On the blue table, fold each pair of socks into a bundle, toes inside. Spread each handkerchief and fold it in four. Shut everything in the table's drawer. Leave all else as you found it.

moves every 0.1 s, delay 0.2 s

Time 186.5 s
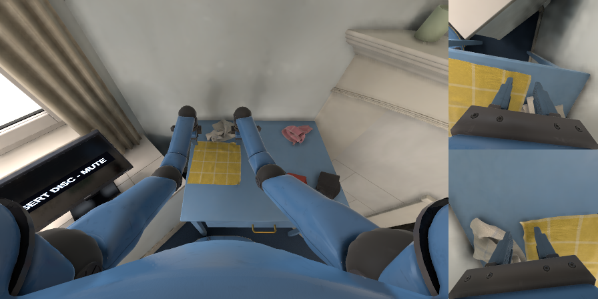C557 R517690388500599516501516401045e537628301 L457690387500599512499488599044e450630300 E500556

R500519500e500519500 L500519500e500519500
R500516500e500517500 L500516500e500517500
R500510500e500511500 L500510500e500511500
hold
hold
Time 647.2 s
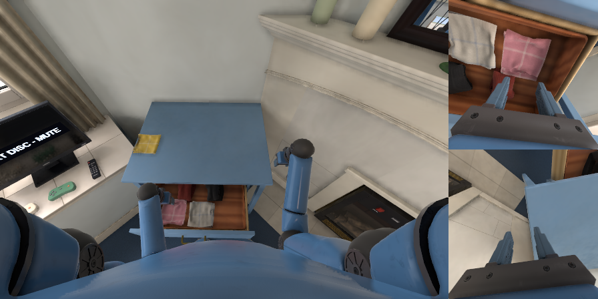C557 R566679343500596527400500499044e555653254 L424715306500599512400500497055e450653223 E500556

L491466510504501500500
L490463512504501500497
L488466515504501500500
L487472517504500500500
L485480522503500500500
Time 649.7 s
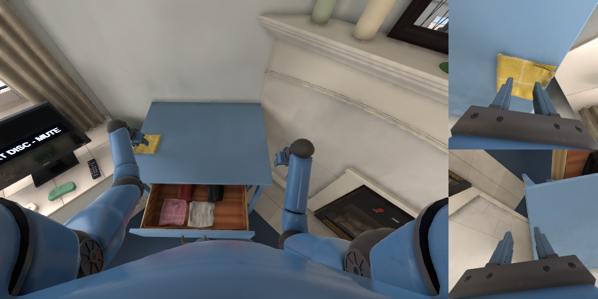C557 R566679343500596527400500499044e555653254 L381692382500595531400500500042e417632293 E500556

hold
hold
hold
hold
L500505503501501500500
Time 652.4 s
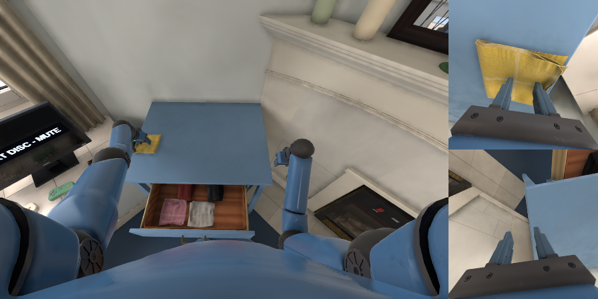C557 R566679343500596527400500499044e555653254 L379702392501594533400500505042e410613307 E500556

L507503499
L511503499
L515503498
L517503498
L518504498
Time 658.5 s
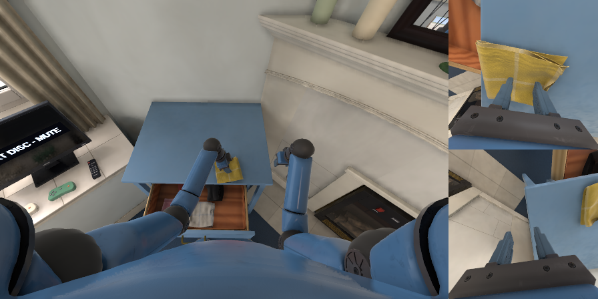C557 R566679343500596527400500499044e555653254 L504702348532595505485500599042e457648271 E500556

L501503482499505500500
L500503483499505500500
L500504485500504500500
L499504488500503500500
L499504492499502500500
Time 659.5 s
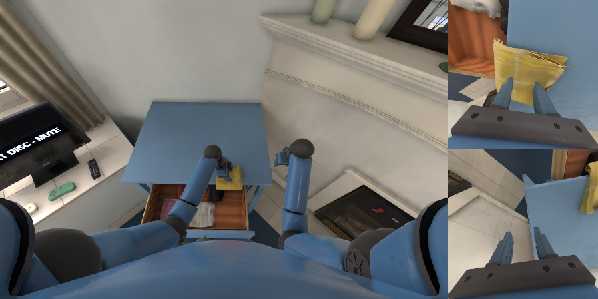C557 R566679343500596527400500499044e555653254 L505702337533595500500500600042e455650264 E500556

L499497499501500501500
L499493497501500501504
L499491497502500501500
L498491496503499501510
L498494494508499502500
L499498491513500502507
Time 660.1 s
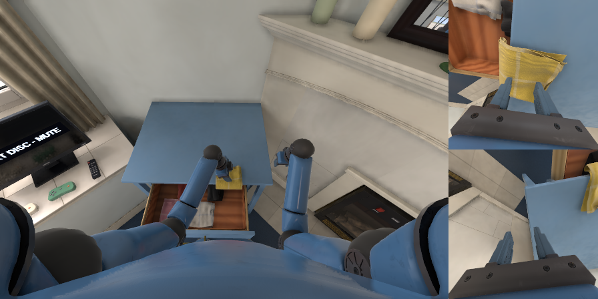C557 R566679343500596527400500499044e555653254 L504699336531595503500497600052e454651262 E500556

L500501486515500502500
L500502482515499502507
L500502481515499502500
L501502483515500502503
L501503488515499502500
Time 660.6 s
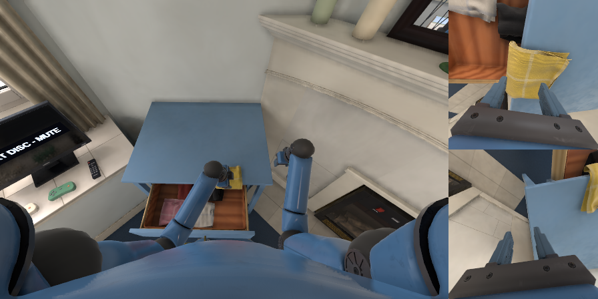C557 R566679343500596527400500499044e555653254 L504699329527593526499473596066e449654247 E500556

L500504492516499502504
L500506494516499502500
L500507495516499502503
L500507496516499502500
L499507498517499502500
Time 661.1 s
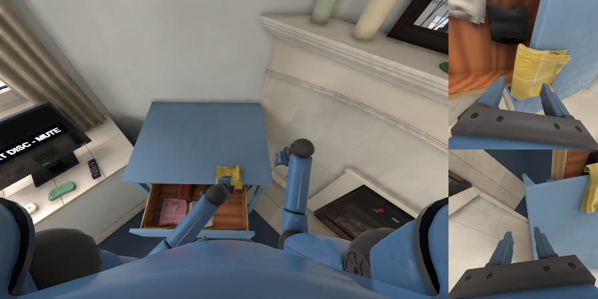C557 R566679343500596527400500499044e555653254 L504701324522582553499446584076e440654233 E500556

L499508500518499501500
L500509501519499500500
L500508501517500500500
L500507501514501500500
L500503500508500500500
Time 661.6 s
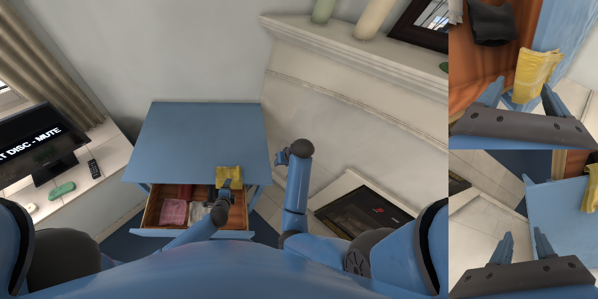C557 R566679343500596527400500499044e555653254 L504706323519560577500421562076e432653229 E500556

L500501500503500500500
hold
hold
L500499505
L500499511
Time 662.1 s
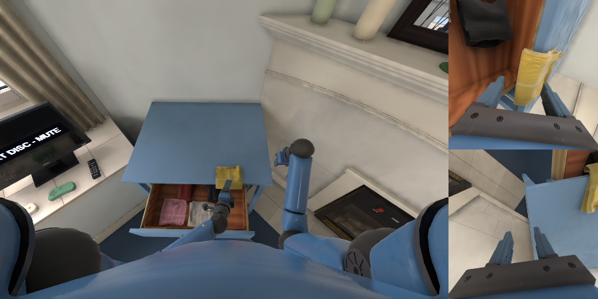C557 R566679343500596527400500499044e555653254 L504707323520552583500415553076e431653229 E500556

L501500514
L501501515
L500500513500500499500
L500499509500500499492
hold
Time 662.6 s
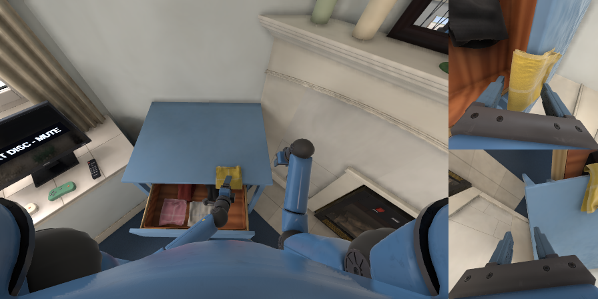C557 R566679343500596527400500499044e555653254 L504707330520552583500415553076e435653231 E500556

L500498499500500500485
L500496497
L500496496500500500481
L500496496
L500497495500500500490
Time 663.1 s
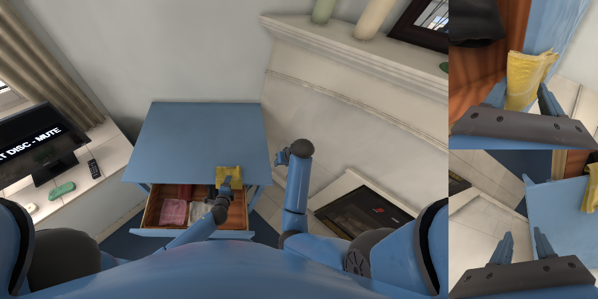C557 R566679343500596527400500499044e555653254 L504706331520552583499415553055e435653231 E500556

L500497494
L500497493500500500488
L500497493
L500497493500500500488
L500497494
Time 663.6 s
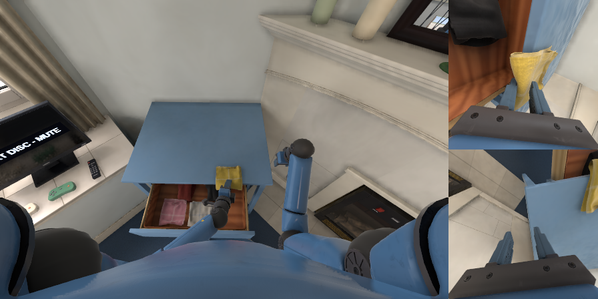C557 R566679343500596527400500499044e555653254 L504704327520552583499415553028e433653230 E500556

L500498495500500500496
L500499497
hold
hold
L500500499500500500497
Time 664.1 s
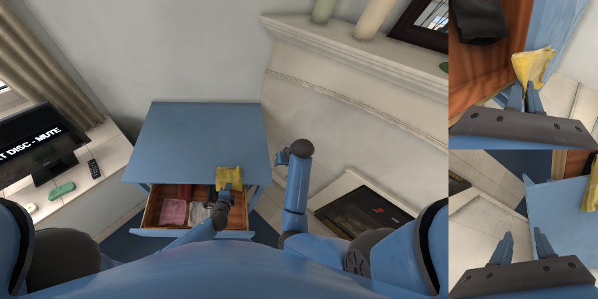C557 R566679343500596527400500499044e555653254 L504703325520552583499416553012e431653229 E500556

hold
hold
L500499500500500500497
hold
hold
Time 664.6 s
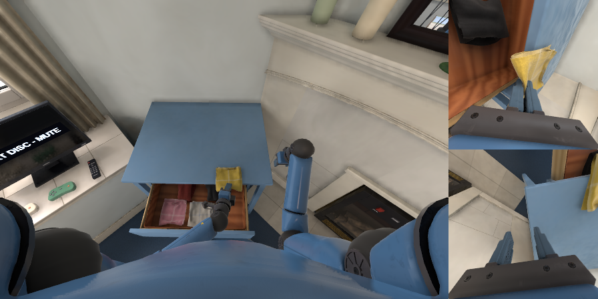C557 R566679343500596527400500499044e555653254 L504703325520552583499415553006e431653229 E500556

hold
L500500499
hold
hold
L500499500
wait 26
L500498500495500500500
L500495500489500500500
L500493501484500500500
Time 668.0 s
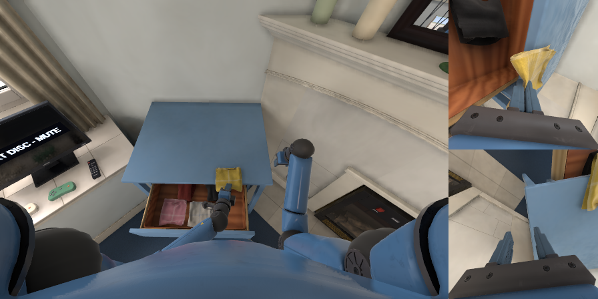C557 R566679343500596527400500499044e555653254 L504703324520552583499416553006e431653229 E500556

L500493500482500501500
L501494499482500501500
L501496499483500500500
L501497500485500500500
L500496500486500500500
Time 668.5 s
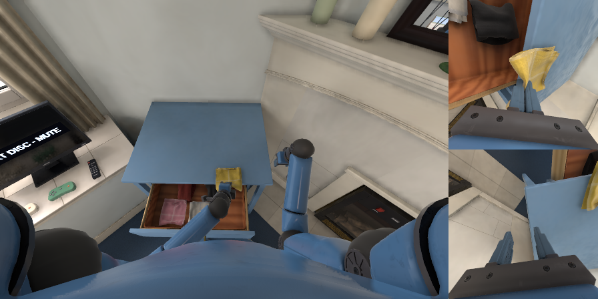C557 R566679343500596527400500499044e555653254 L504700324520573565500434575006e436653231 E500556

L500497499485500500500
L500499498484500500500
L500503495485500500500
L500510490487500500500
L500523482490500500500
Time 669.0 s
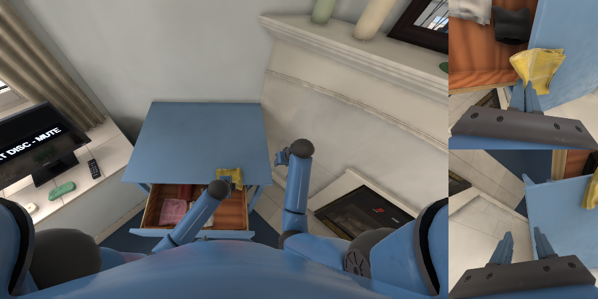C557 R566679343500596527400500499044e555653254 L505699324520589541500458591006e443654237 E500556

L500536475492500500500
L499544474491500500500
L500545476489500500500
L500541478487500500500
L500534479486500500500
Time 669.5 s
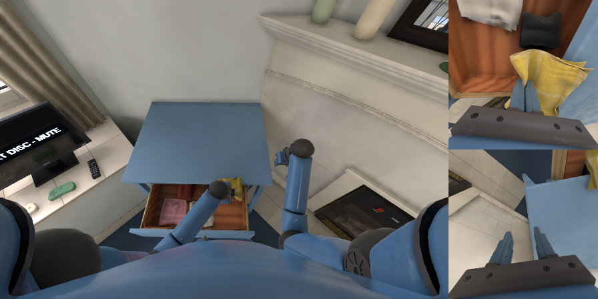C557 R567679343500596527400500499044e555653254 L505714314521595523500477597006e444654238 E500556

L500527480485500500500
L500522479484500500500
L500518478484500500500
L499516477484500500500
L500514479484500500500
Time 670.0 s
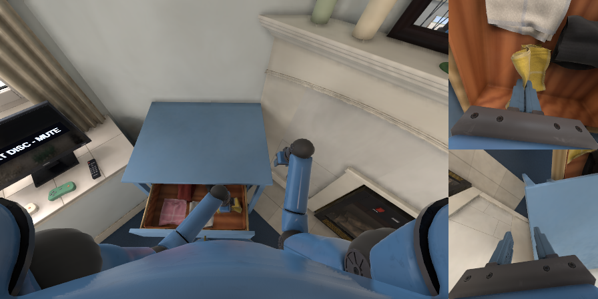C557 R566679343500596527400500499044e555653254 L505732302521598496499504600006e447654242 E500556

L500512481485500500500
L500511484487500500500
L500511485489500500500
L500509488491500500500
L500507491493500500500
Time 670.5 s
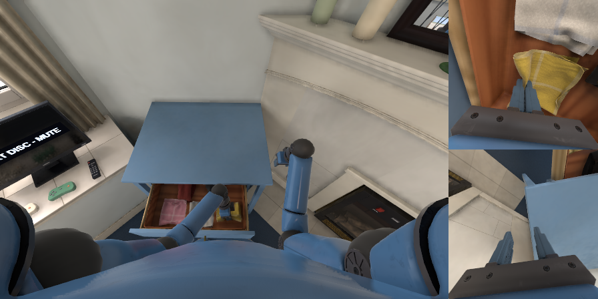C557 R566679343500596527400500499044e555653254 L505740291521593469499532595006e451653249 E500556

L500504495496500500500
hold
hold
hold
hold
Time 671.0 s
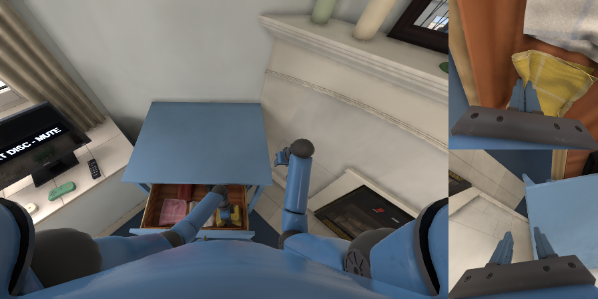C557 R566679343500596527400500499044e555653254 L505743287521589459499542591006e454653253 E500556

hold
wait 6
L500500500500500500490
hold
hold
hold
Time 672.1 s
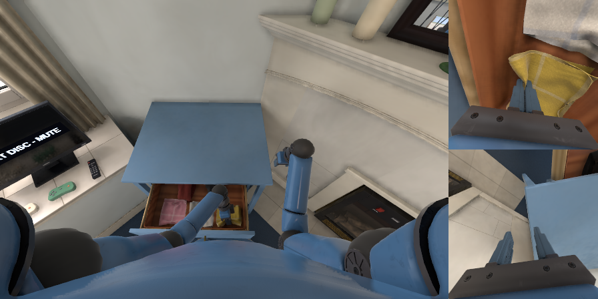C557 R566679343500596527400500499044e555653254 L505743287521589459499542591006e454653253 E500556

hold
hold
hold
hold
hold
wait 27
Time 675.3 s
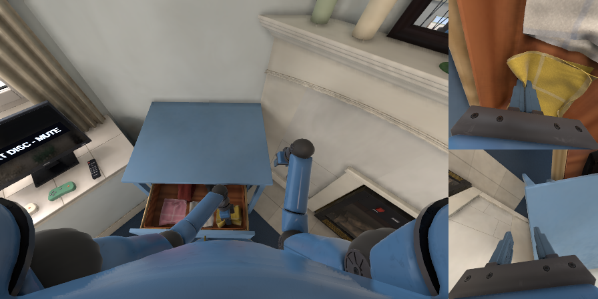C557 R566679343500596527400500499044e555653254 L505743287521589459499542591006e454653253 E500556

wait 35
L500500501501500500500
L500501502502500500500
L500501503504500500500
L499501504505500500500
L499501504504500500500
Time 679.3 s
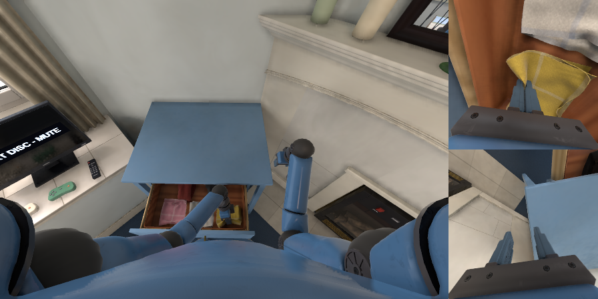C557 R566679343500596527400500499044e555653254 L505743288521590461499540592006e453653252 E500556

L500500505504500500500
L500500504503500500500
L500500503502500500500
hold
hold
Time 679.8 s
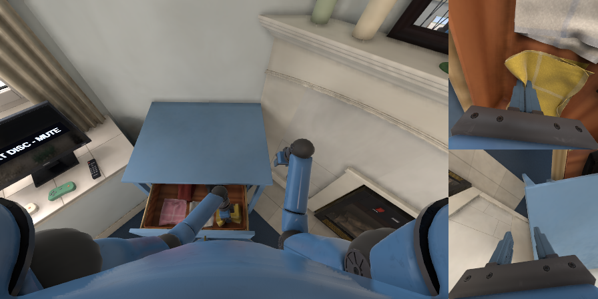C557 R566679343500596527400500499044e555653254 L505744290521592467499533594006e452653250 E500556

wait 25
L500500499500500500510
L500499498500500500509
L500498498
L500498497500500500516
L500498496
L500498496500500500509
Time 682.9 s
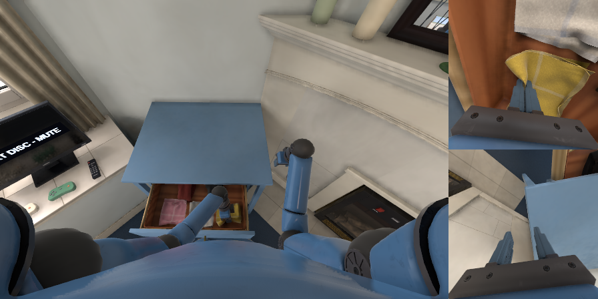C557 R566679343500596527400500499044e555653254 L505743290521592468499533595009e452653250 E500556

L500497496
L500495496
L500494497
L500493497
L500491497
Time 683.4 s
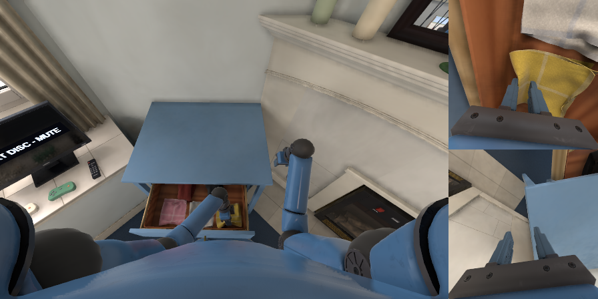C557 R566679343500596527400500499044e555653254 L505742288521593468499533595024e450654247 E500556

L500490497500500500503
L500488499502500500500
L500486500503500500504
L500484499503500500500
L500481500503500500500
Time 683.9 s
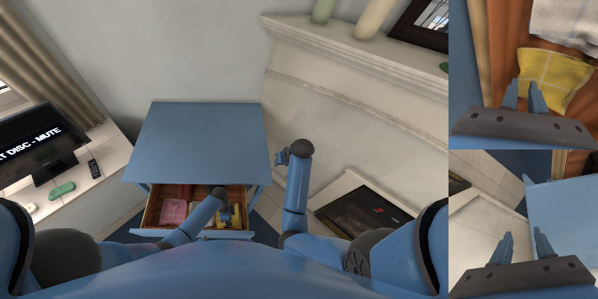C557 R566679343500596527400500499044e555653254 L505737287521593470499531595027e448654244 E500556

L498478503506500501500
L495475506509500502500
L491472511511500503500
L489470515512501503500
L488472515511501503500
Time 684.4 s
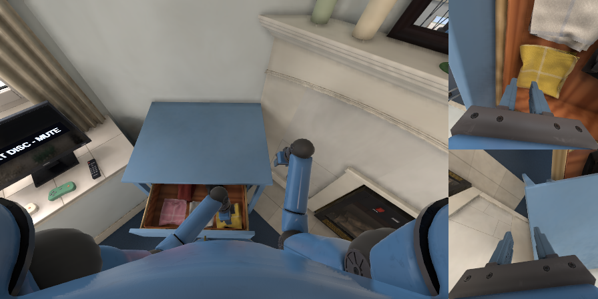C557 R566679343500596527400500499044e555653254 L504725288519596479499521598028e444654238 E500556

L490477513509500503500
L494487508505500502500
hold
hold
hold
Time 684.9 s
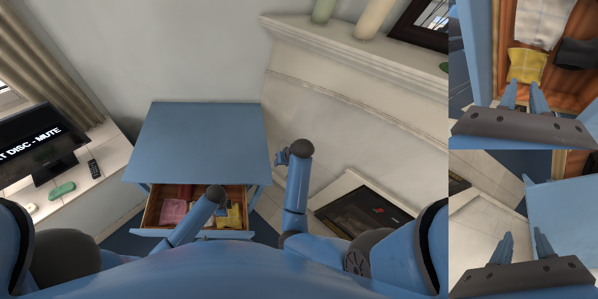C557 R567679343500596527400500499044e555653254 L499712295514599497499504600028e440654234 E500556

L501510500499500500491
L501521501497500501482
L501529502495500502500
L500532502494500502472
L500530501494500501500
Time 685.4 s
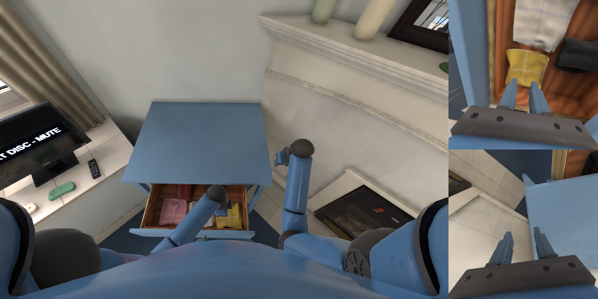C557 R567679343500596527400500499044e555653254 L499719295513599493499507600028e442654236 E500556

L500528500494501501500
L500524499495501501500
L500520498495500501500
L500518497495500501500
L500516498496500501500
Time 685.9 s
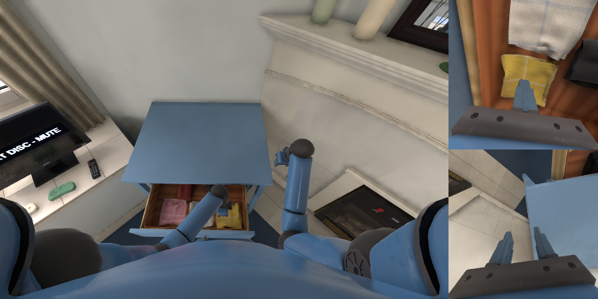C557 R566679343500596527400500499044e555653254 L499734295510598482500518598000e447654243 E500556

L500513497496500501500
L500509496495500501500
L500506494495500500500
L500504493495500500500
L500503491495500500500
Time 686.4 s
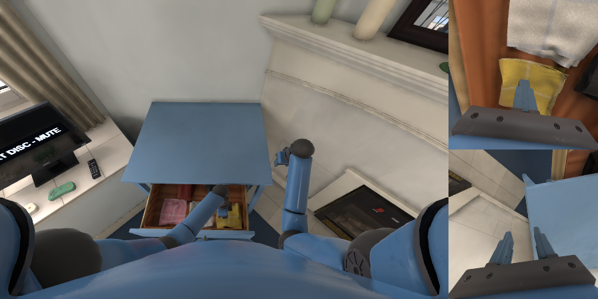C557 R566679343500596527400500499044e555653254 L499742293509596473499527596000e451653249 E500556

L500502490495500500500
L500501490496500500500
L500500491496500500500
L500500491495500500500
L500500491496500500500
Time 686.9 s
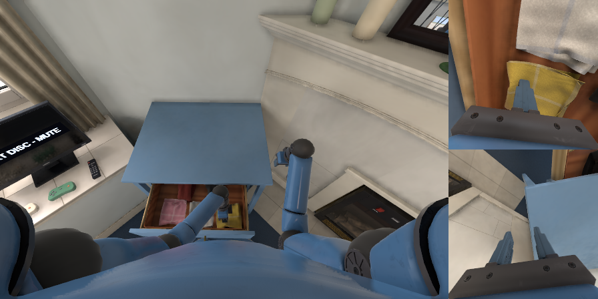C557 R566679343500596527400500499044e555653254 L499743288509593465499535594000e452653250 E500556

L500499491496500500500
L500499491496500500500
L500500493
L500500494498500500500
hold
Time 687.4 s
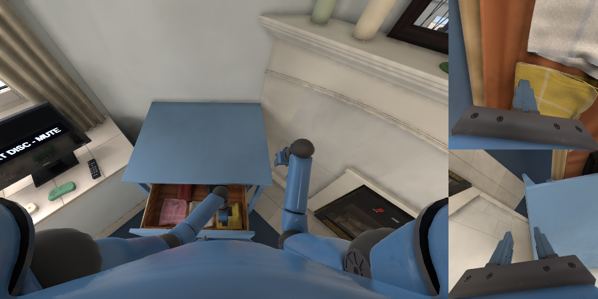C557 R566679343500596527400500499044e555653254 L499743284509590458499542591000e453653251 E500556

hold
hold
L500496501501500500500
L500491503503500500500
L500488505504500500500
L500486505504500500500
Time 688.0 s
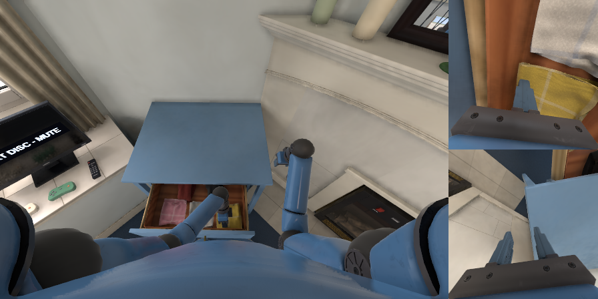C557 R566679343500596527400500499044e555653254 L499742283509590457499543590000e452653250 E500556

L500484506504500500500
L499482506504500500510
L495479506508500501508
L493474507512500501510
L489470506514501501500
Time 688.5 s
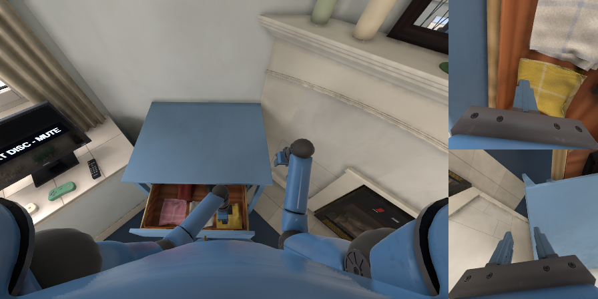C557 R566679343500596527400500499044e555653254 L499734286509593464499536593000e449654245 E500556

L486467506514501501512
L484465506513500502500
L485466505512500502514
L487471504510500501500
L490478504507500501500
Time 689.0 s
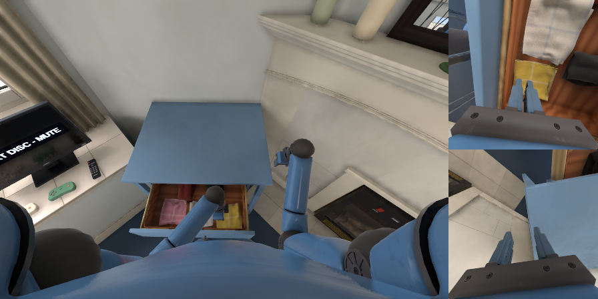C557 R567679343500596527400500499044e555653254 L493717289507599488499512599015e440654233 E500556

L494488503504500501500
hold
hold
hold
L493493497502501500503
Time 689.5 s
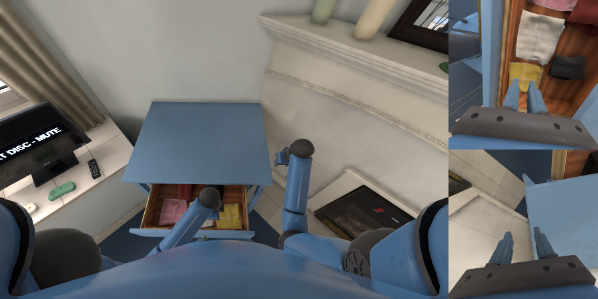C557 R566679343500596527400500499044e555653254 L488707291505600500499500600020e436653228 E500556

L484487495504501501505
L479484494506500501500
L476483493507500502507
L475486492507500502500
L474491493507500502500
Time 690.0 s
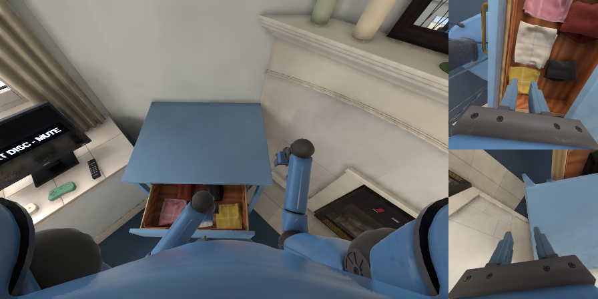C557 R566679343500596527400500499044e555653254 L481702289504600507500493600027e432652223 E500556

L473495491507500502500
L472497489507500501500
L474498489507499501500
L479499491507499501500
L488499495504500501500
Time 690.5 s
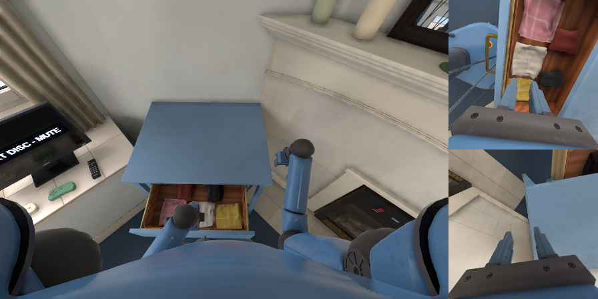C557 R566679343500596527400500499044e555653254 L466698284501598519500481598027e423646207 E500556

hold
L500500501
hold
B499500500
B491500500
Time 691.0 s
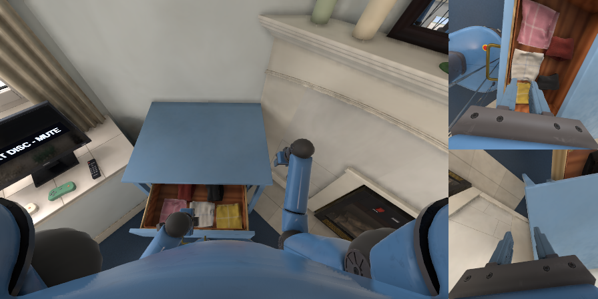C557 R566679343500596527400500499044e555653254 L462698282500597524500476597027e420641199 E500556

B478500499
B470500498
B473500499
B486500500
hold
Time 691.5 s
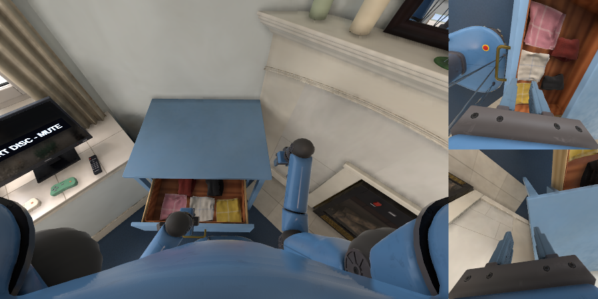C557 R566679343500596527400500499044e555653255 L462698282500597524500476597027e420641201 E500556

hold
hold
hold
hold
hold
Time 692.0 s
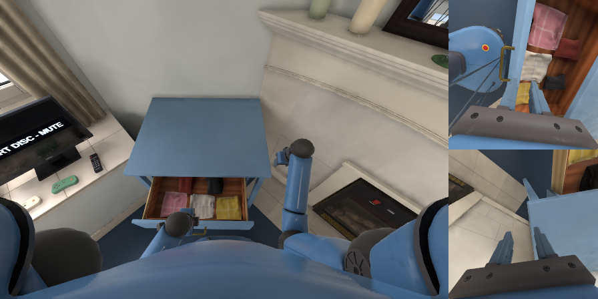C557 R567679342500596527400500499044e555653251 L462698281500597524500476597027e420641197 E500556

hold
hold
hold
L498504491502500500500
L496507480505500500500
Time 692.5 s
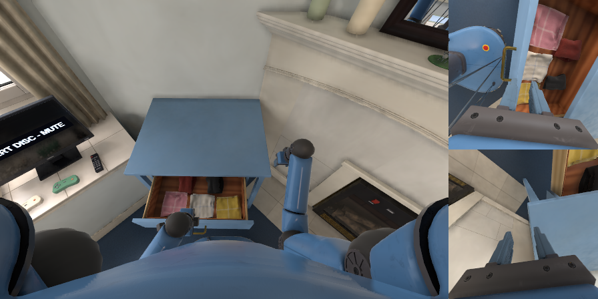C557 R567679343500596527400500499044e555653254 L462698282500597524500476597027e420641199 E500556

L494509475506499500500
L494511476506499500500
L495514484505500500500
L497517492504500500500
L499520496503500500500
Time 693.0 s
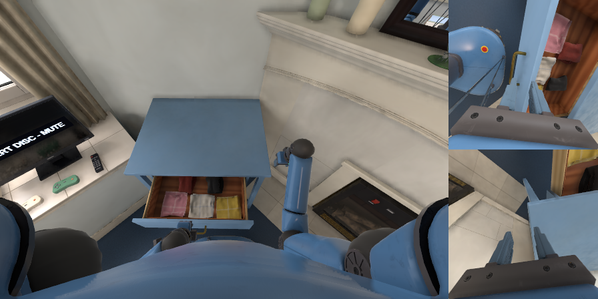C557 R567678343500596527400500499044e555653255 L460703272499594533499467594027e403634201 E500556

L499522496503500500500
L499522496503500500500
L499522497502500500500
L499521499502500499500
L500519500502500500500
